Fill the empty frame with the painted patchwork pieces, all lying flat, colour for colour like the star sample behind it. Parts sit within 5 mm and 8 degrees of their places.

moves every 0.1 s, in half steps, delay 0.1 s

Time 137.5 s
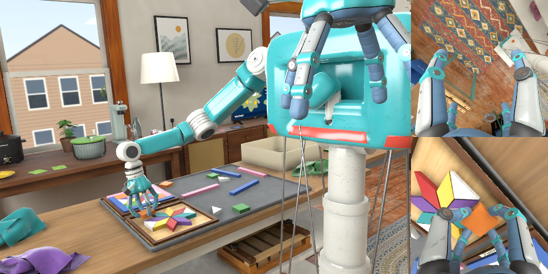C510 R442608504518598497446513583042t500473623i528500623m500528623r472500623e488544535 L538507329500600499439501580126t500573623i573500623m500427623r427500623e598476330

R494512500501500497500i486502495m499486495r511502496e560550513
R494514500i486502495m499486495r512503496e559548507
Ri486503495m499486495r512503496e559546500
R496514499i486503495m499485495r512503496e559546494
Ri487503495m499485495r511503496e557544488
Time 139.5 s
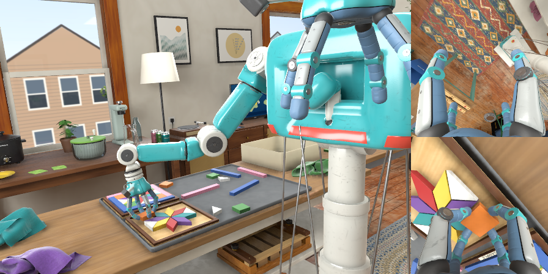C510 R442610504519598496446513583042t500473623i528500623m500528623r472500623e496555514 L538507329500600499439501580126t500573623i573500623m500427623r427500623e598476330

R499516498i487503496m499486495r512503496
Ri487503496m499486495r512503496
Ri487503496m499486495r511503497
Ri487503496m499486495r511503497
Ri487503496m499486495r512503497
Ri487503496m499486495r512503496
Ri487503496m499486495r512503496
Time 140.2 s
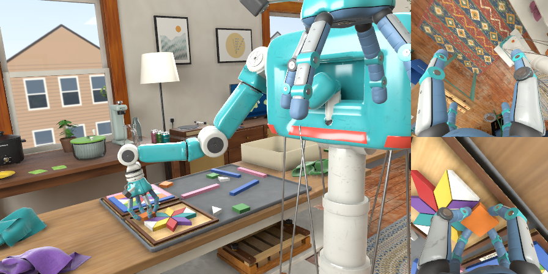C510 R443610504519598496446514583042t500473623i528500623m500528623r472500623e497555514 L538507329500600499439501580126t500573623i573500623m500427623r427500623e598476330

R496516499i487503496m499486495r512503496
Ri487503496m499486495r512503496
Ri487503496m498486495r512503496
Ri487503496m498486495r512503496
R496514499i487503496m498486495r512503496
Ri488503496m499486495r511503496
R496516499t500505498i494502498m499493498r505501498
R496518499t500499500i501500500m500501500r499500500
Rt500498500i502500500m500502500r498500500
Rt500497500i503500500m500503500r497500500
Rt500497500i503500500m500503500r496500500
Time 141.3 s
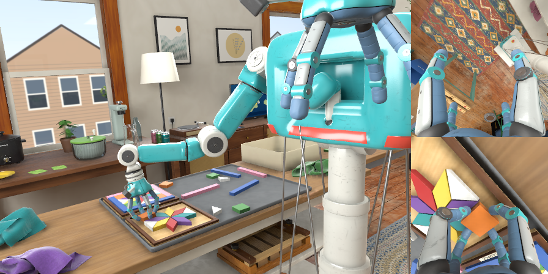C510 R442611504519598496446513583046t500471623i530500623m500530623r470500623e496555514 L538507329500600499439501580126t500573623i573500623m500427623r427500623e598476330

R496514499t500497500i503500500m500503500r497500500
R496502499m500501500
R495484497m500501500r499500500
R500482506499506498500t500499500
R508490518498512501500e565540532
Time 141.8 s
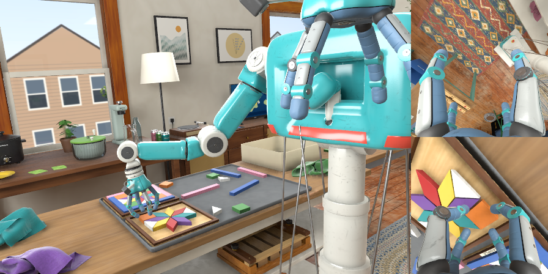C510 R442607505519598496446514583052t500468623i533500623m500533623r467500623e496555515 L538507329500600499439501580126t500573623i573500623m500427623r427500623e598476330

R525498540501522502500
R540498561501534504500
R554500578501546504500
R562504590501552504500
R566504597503554503500
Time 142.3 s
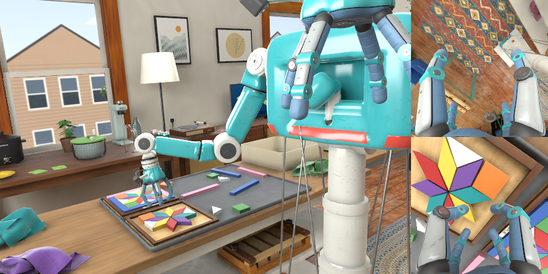C510 R454604520514599492473512596053t500467623i533500623m500533623r467500623e509562520 L538507329500600499440501580126t500573623i573500623m500427623r427500623e598476330

R566504599503556503500
R566504597505556503500
R568506596505554503500
R568506596505554503500
R566506597505556503500
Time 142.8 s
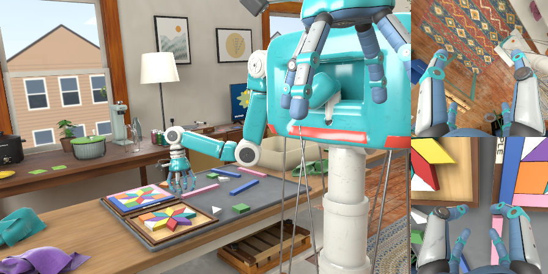C510 R473604547506599491524508597053t500467623i533500623m500533623r467500623e529568527 L538507329500600499440501580126t500573623i573500623m500427623r427500623e598476330

R566504597505556503500
R568506596504556501500
R568506596506556498500e567496534
R568506596506554498500
R566504599506554498500
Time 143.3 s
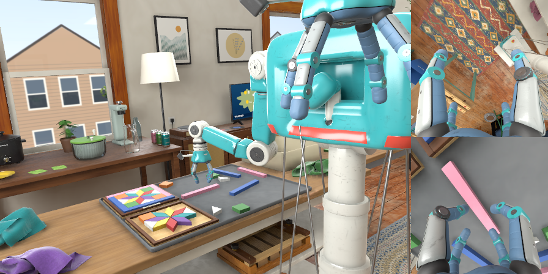C510 R493604574500600495570504571053t500467623i533500623m500533623r467500623e542569531 L538507329500600499440501580126t500573623i573500623m500427623r427500623e598476330

R568506596506556498500
R563510589506552498500
R557516581503546497500
R545518563503536497500
R530516543503524497500
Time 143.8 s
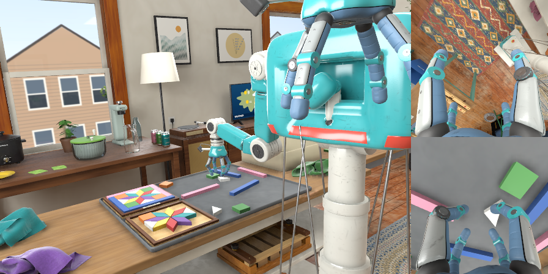C510 R510605599500600499595501531053t500467623i533500623m500533623r467500623e547568538 L538507329500600499440501580126t500573623i573500623m500427623r427500623e598476330

R515512521502514499500
R504508507
hold
R497504499499500498500
hold
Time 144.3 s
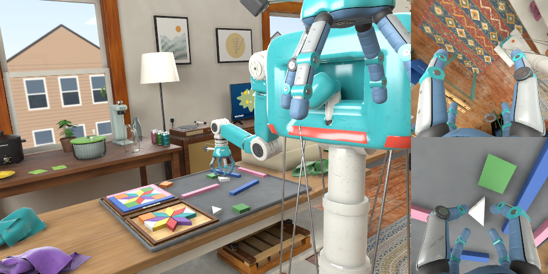C510 R514607604500600500597500523053t500467623i533500623m500533623r467500623e548567540 L538507329500600499440501580126t500573623i573500623m500427623r427500623e598476330

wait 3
R497504497
hold
R497506497
hold
R497504497
Ri499500500m500499500r501500500
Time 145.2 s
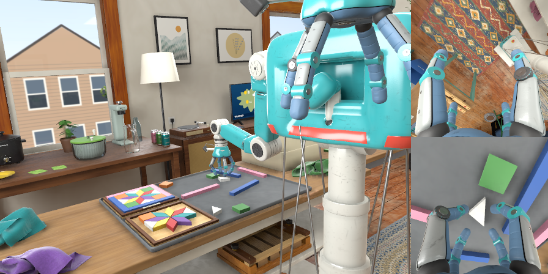C510 R514607604500600500597500522053t500467623i533500623m500533623r467500623e548567540 L538507329500600499440501580126t500573623i573500623m500427623r427500623e598476330

R497512499500502500500t500505500i495500500m500495500r505500500
R499524498500504500500
R499530498i495500500m500495500
R499528498t500503499i494500498m500494498r506500498
R499522498t500501500i499500500m500499500r501500500
R497516499
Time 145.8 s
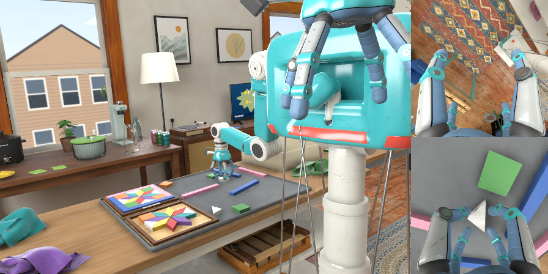C510 R514612604500600500598500521042t500472623i528500623m500528623r472500623e547567539 L538507329500600499440501580126t500573623i573500623m500427623r427500623e598476330

hold
R497506497
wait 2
Ri499500500m500499500r501500500
R500504500t500504500i495500500m500495500r505500500
R500506500499502498500
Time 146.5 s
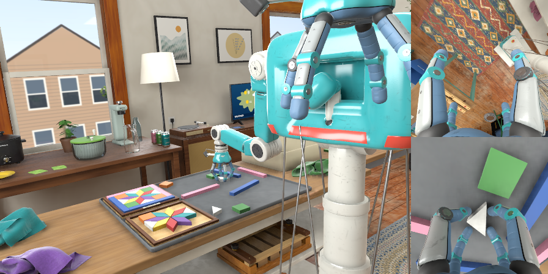C510 R513614604500600500598500521042t500472623i528500623m500528623r473500623e547568539 L538507329500600499440501580126t500573623i573500623m500427623r427500623e598476330

Rt500504500i495500500m500495500r505500500
Rt500504500i495500500m500495500r505500500
Rt500504500i495500500m500495500r505500500
R499502498t500502500i495500500m500495500r505500500
R499496498t500502499i496500498m500496498r505500498
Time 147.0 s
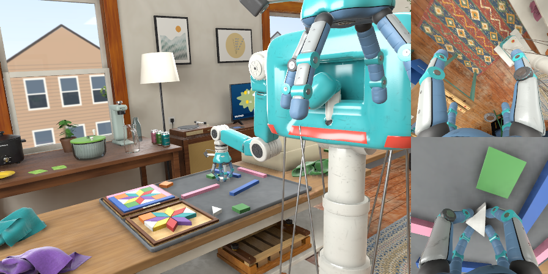C510 R514614604500600500598500520031t500478623i522500624m500522623r478500624e547567539 L538507329500600499440501580126t500573623i573500623m500427623r427500623e598476330

R497490499t500506497i491500495m500491496r510500495
R497478499t500510495i487500493m500487493r514500492
R496470495500498500500m500488495r513500494
R489472485500494500500t500509496i489500495m500489495
R478480469498488501500i490500496
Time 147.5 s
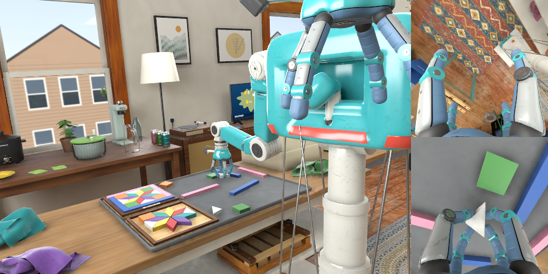C510 R514609604500600500598500520028t500478623i519500622m500519622r480500623e547567540 L538507329500600499440501580126t500573623i573500623m500427623r427500623e598476330

R463482449496480501500
R451482429494474500500e515500495
R440490414492468500500
R431500406492464502500
R427504401492462502500
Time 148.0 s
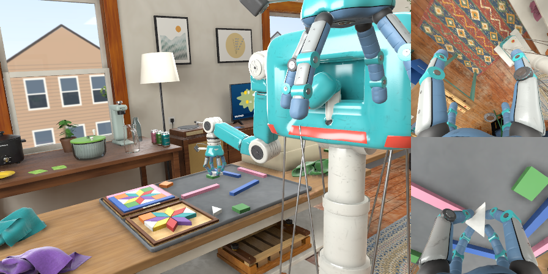C510 R503603589499600497592502539028t500478623i519500622m500519622r480500623e545568535 L538507329500600499440501580126t500573623i573500623m500427623r427500623e598476330

R429504401492462500500
R429504401492462500500i490499496m499490496r513499494
R427504401492462500500
R427506401491462499500e500500506
R428506403489462499500i490499496m499490495r513499494e503498524
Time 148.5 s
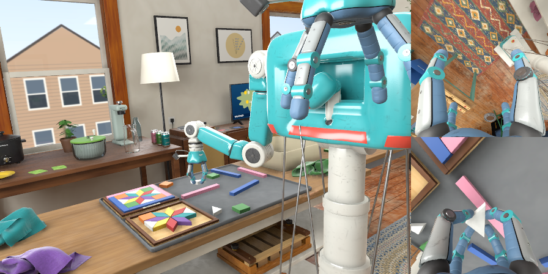C510 R484603562500599490572507569028t500478623i519500622m500519622r480500623e537570526 L538507329500600499440501580126t500573623i573500623m500427623r427500623e598476330

R430504404489464499500i490499496m499490495r513499494e498496526
R427504401491464499500i490498496m499490496r513498494e486496515
R427506401491462497500i490498496m499490496r513498494e476494505
R427506401491464497500i490498496m499490496r513498494e472494496
R432512410493468498500i490498496m499490496r513498494
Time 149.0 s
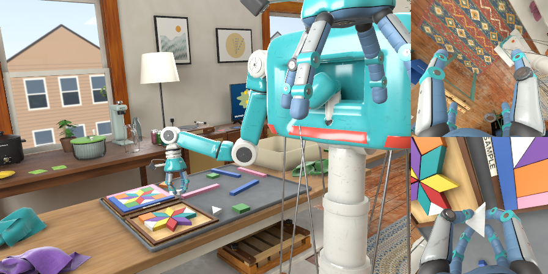C510 R466603536507598483544512589028t500478623i519500622m500519622r480500623e524567527 L538507329500600499439501580126t500573623i573500623m500427623r427500623e598476330

R442518422493470498500i490498496m499490496r513498494
R455520443495478497500i490498496m499490496r513498494
R467518462497486499500i490498496m499490496r513498494
R481518481i490498496m498490496r513498494
R491518492498498501500i490498496m498490496r513498494
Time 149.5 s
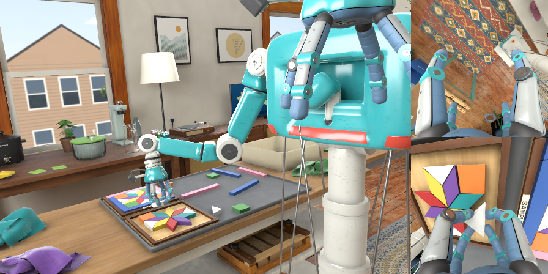C510 R453606518514597481522516596028t500478623i519500622m500519622r480500623e511563521 L538507329500600499439501580126t500573623i573500623m500427623r427500623e598476330

Ri490498496m498490496r514498494
R496510499i490498496m498490496r514498494
Rt500510496i490498496m498490496r514498494
Ri491498496m498490496r514498494
Ri491498496m498490496r514498494
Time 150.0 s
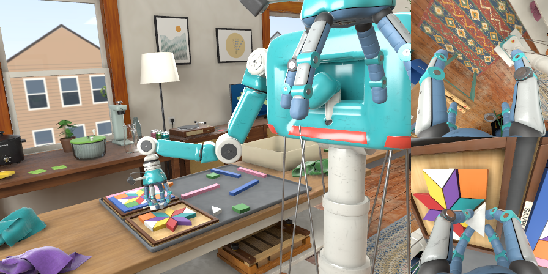C510 R452608517514597481521516596028t500478623i519500622m500519622r480500623e510563520 L538507329500600499439501580126t500573623i573500623m500427623r427500623e598476330

Rt500509496i491498496m498490496r514498494
Ri491498496m498490496r514498493
Ri491497496m498491496r514498493
Ri491497496m498491496r514498493
R493508498i491497496m498491496r513497494
Ri491497496m498491496r513497494
Ri491497496m498491496r513497494
Ri491497496m498491496r514497494
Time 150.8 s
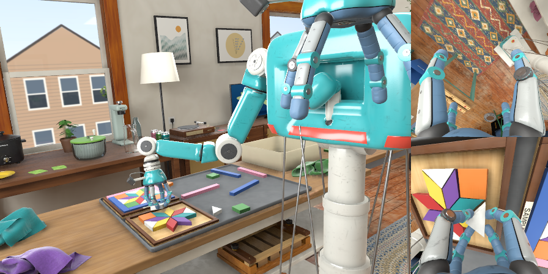C510 R452608517514597481521516596028t500478623i519500622m500519622r480500622e510563520 L538507329500600499440501580126t500573623i573500623m500427623r427500623e598476330

Ri491497497m498491497r514497494
R494508500i491497497m498491497r513497494
R492510500t500510496i491497497m498491497r514497494
R492514500498500501500i491497496m498491496r514497494
R493516498i491497496m498491496r514497494
R495516497500500500500i491497496m498491496r514497494
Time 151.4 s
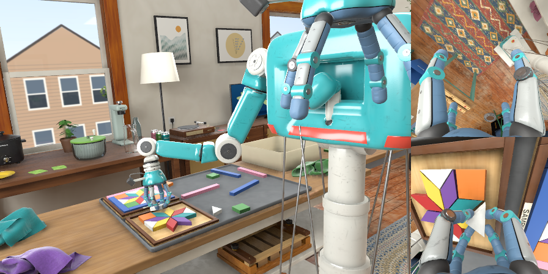C510 R452609517513597480521517596028t500478623i519500623m500520623r480500623e510563520 L538507329500600499440501580126t500573623i573500623m500427623r427500623e598476330

R496512495t500509496i491497496m498491496r514497494
R496510495i491497496m498491496r514497494
R496508495i491497496m498491496r514497494
R497508497i491497496m498491496r514497494
Ri491497497m498491497r514497494
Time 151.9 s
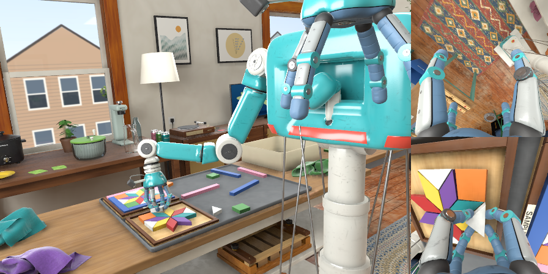C510 R452610517513597481520517596028t500478622i519500623m500519622r480500623e511563520 L538507329500600499439501580126t500573623i573500623m500427623r427500623e598476330

Ri491497497m498491497r514497494
Rt500510496i491497497m498491497r514497494
Ri491497496m498491496r514497494
Rt500505498i495498498m499495498r507498497
R495508497t500499500i500500499m500499500r501500500
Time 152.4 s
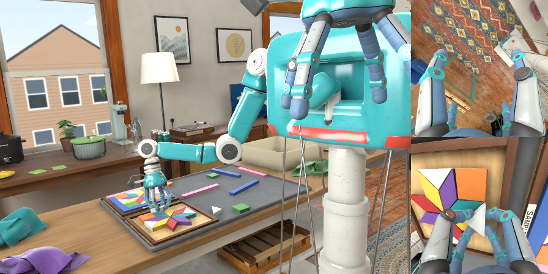C510 R452610517513597481520517596028t500478623i519500623m500520623r480500623e511563520 L538507329500600499439501580126t500573623i573500623m500427623r427500623e598476330

Rt500498500i502500500m500502500r499500500
Rt500497500i503500500m500503500r497500500
Rt500497500i504500500m500504500r497500500
R493506498t500493500i510500500m500510500r491500500
R493496498t500492500i511500500m500511500r490500500
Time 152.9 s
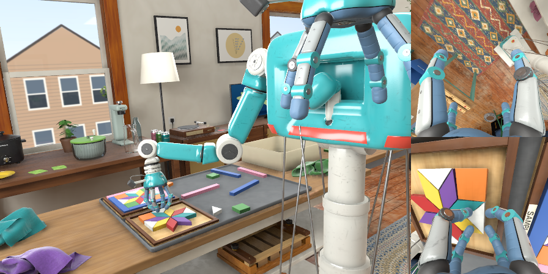C510 R453610517513597481520517596036t500474623i523500623m500523623r476500623e511563520 L538507329500600499439501580126t500573623i573500623m500427623r427500623e598476330

R493480498
R498478507500498500500r495500500
R507488521500494500500t500498500
R518498543503488501500
R528500569503484503500i501500500m500501500
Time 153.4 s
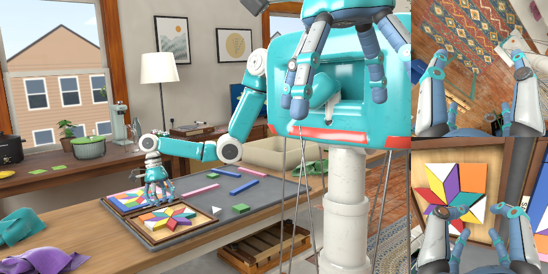C510 R454605520513597481517516597053t500467623i533500623m500533623r467500623e511564522 L538507329500600499440501580126t500573623i573500623m500427623r427500623e598476330

R538500589503478503500
R547502603505474503500
R551504610506472505500e597498604
R552506614506472505500e606480630
R550506614504472505500e611458648
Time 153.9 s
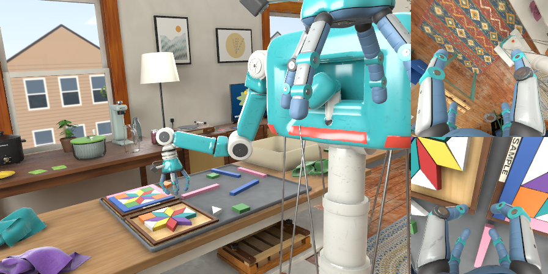C510 R467604546512599489494512599054t500466623i534500623m500534623r467500623e523564539 L538507329500600499440501580126t500573623i573500623m500427623r427500623e598476330

R552506612504472505500e612438645
R552504612504472505500e612436616
R552504612502472508500e608444584
R554506611502472508500
R554506613504472507500
